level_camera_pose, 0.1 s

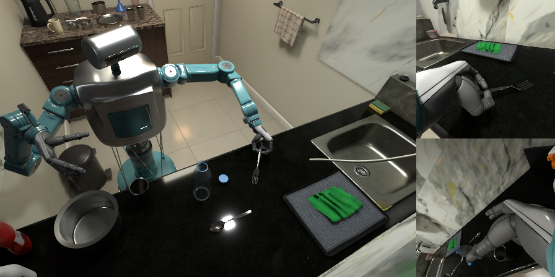R -367 537 426, 98 15 15, 9 34 -94, 96, tips 15 -12 123, 21 106 124, 4 106 125. L 278 834 671, -20 78 -59, -95 0 32, 0, tips 18 -34 107, 19 -55 108, 7 -44 67. Camera 877, 2 74 68, 100 -3 0
R408634357598515515509534406096t500500500i500500500m500500500 L570709418480578441405500532000t500500500i500500500m500500500

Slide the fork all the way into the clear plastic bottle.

L568701416484588455406501535000t500498498i501503498
